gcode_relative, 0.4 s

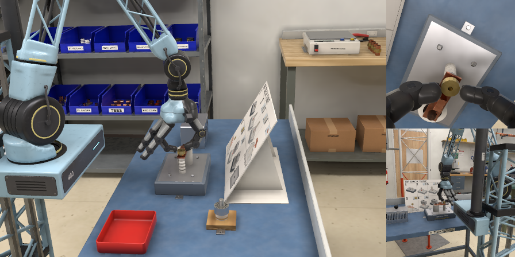R 429 220 925, 0 0 -100, -90 -43 0, 23, tips 0 -24 158, 30 125 157, 0 22 160, -30 125 157. Camera 684 -1120 1520, -15 92 -36, 99 14 -4

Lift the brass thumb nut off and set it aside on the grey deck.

G91 G1 X0.0 Y0.1 Z-2.1 A0.0 B0.0 C1.3 S14.7
M100 (thumb) 0.0 4.8 0.0
M100 (middle) 0.0 -5.1 0.1
